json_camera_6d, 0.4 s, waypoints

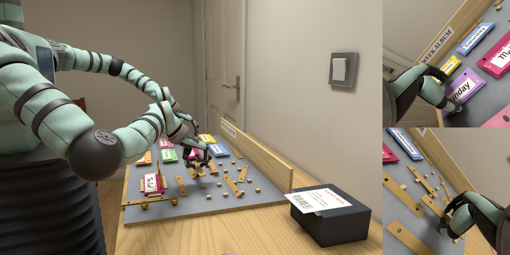R 22 125 784, 7 97 23, 98 -11 17, 6, tips 15 25 91, 15 51 92, 5 37 56. L -19 30 1164, 4 96 26, -98 9 -17, 67, tips 13 1 105, 18 -79 105, 4 -79 105. Base. Camera 392, -4 -96 -27
{"right": {"position": [0.022, 0.125, 0.784], "rotation": [-0.189, -0.208, 0.960, 0.979, -0.114, 0.168], "gripper": 0.006, "thumb": [0.015, 0.025, 0.091], "index": [0.015, 0.051, 0.092], "middle": [0.005, 0.037, 0.056]}, "left": {"position": [-0.019, 0.030, 1.164], "rotation": [0.186, 0.249, -0.951, -0.982, 0.090, -0.169], "gripper": 0.067, "thumb": [0.013, 0.001, 0.105], "index": [0.018, -0.079, 0.105], "middle": [0.004, -0.079, 0.105]}, "base": [0.000, 0.000, 0.000]}

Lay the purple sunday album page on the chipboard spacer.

{"right": {"position": [-0.044, 0.108, 0.740], "rotation": [-0.182, -0.249, 0.951, 0.982, -0.089, 0.165], "gripper": 0.000, "thumb": [0.015, 0.031, 0.088], "index": [0.016, 0.045, 0.089], "middle": [0.005, 0.037, 0.054]}, "left": {"position": [-0.019, 0.030, 1.163], "rotation": [0.186, 0.250, -0.950, -0.982, 0.090, -0.169], "gripper": 0.067, "thumb": [0.013, 0.001, 0.105], "index": [0.018, -0.079, 0.106], "middle": [0.004, -0.079, 0.105]}, "base": [0.000, 0.000, 0.000]}
